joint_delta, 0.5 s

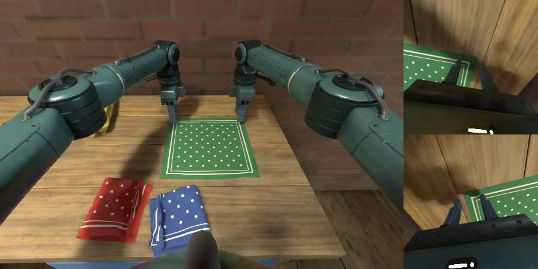R joints 90 2 -94 23 93 -89 -69, 644 -134 847, -2 -1 -100, -100 -1 2, 43. L joints 89 0 -90 26 90 -89 -65, 640 101 848, 0 0 -100, 100 0 0, 43. Torso joints 292. Base. Head 0 42. Camera 113 0 1226, 74 0 -67, 0 -100 0

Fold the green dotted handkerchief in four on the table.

R486498501496494513498500 L485498501496493513498500 B500500500 E500501
